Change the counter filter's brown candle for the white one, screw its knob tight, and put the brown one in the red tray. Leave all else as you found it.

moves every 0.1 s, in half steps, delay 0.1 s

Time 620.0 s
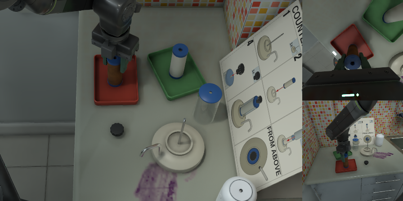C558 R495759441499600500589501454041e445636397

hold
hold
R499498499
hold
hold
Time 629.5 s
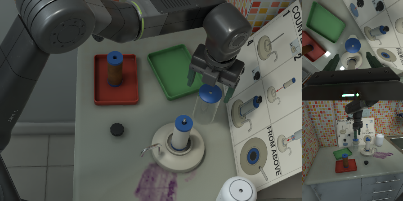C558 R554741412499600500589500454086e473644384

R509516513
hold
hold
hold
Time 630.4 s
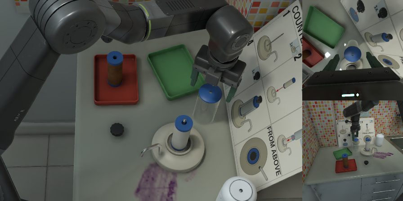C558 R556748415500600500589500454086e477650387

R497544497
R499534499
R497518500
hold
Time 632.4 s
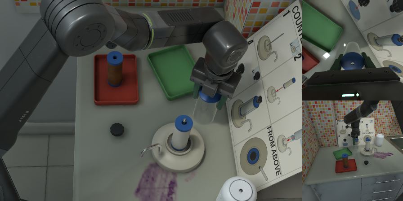C558 R556759415499600500589500454058e480653389

R499416499
R496402498
R495396494
R491398487
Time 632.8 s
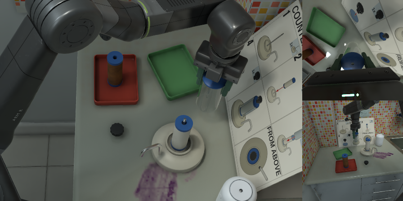C558 R556740415500600500589500454058e475648386

R480404472
R468412458
R457430442
R448450429
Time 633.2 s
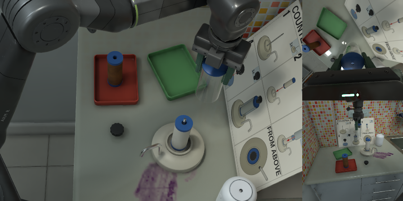C558 R551720408500600500589500454058e467639380

R445464423
R448476426
R459498445
R475514466
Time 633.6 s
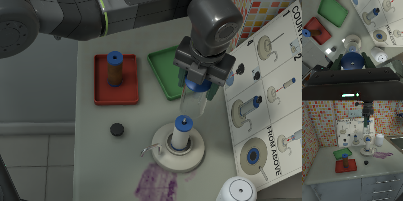C558 R539714392500600500589500454058e455630370

R487512485
hold
hold
hold
R499522499
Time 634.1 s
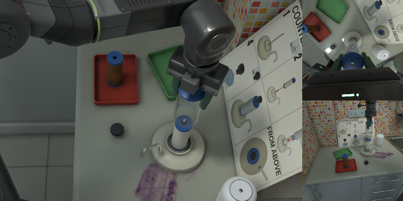C558 R537716389499600500589500454058e452628368

R499550499
R499572499
R497584500
R497588500
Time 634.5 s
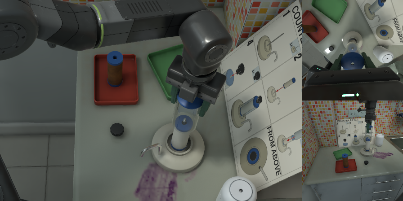C558 R537726389499600500589501454058e455630369

R497582500
R497562500
R497540500
R497526500
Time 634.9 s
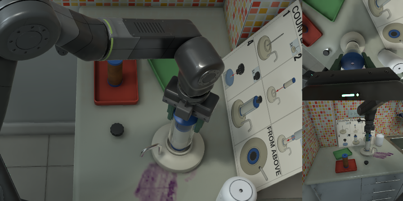C558 R537743389499600500589501454058e462634372

R499522499
R499520499
R499518499
R497510500
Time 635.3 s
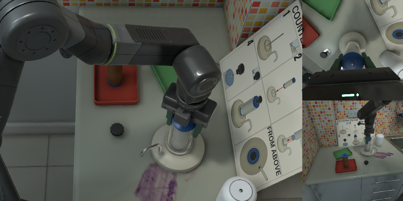C558 R537749389499600500589501454058e465636373

hold
hold
R497500500500500500527
hold
hold
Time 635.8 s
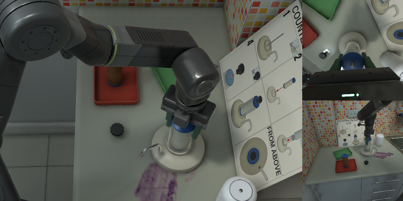C558 R537751389500600500589500454058e465636374

hold
hold
hold
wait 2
R499470499
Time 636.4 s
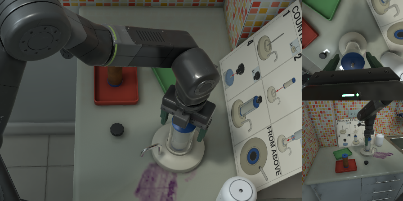C558 R537751389500600500589500454085e465636374

R499440499
R490420498
R479418497
R461444492
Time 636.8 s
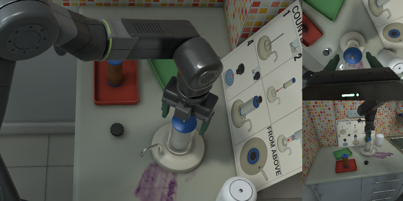C558 R536740389500600500589500454085e460633371

R443482489500500500474
R424518490
R410540495
R407548510
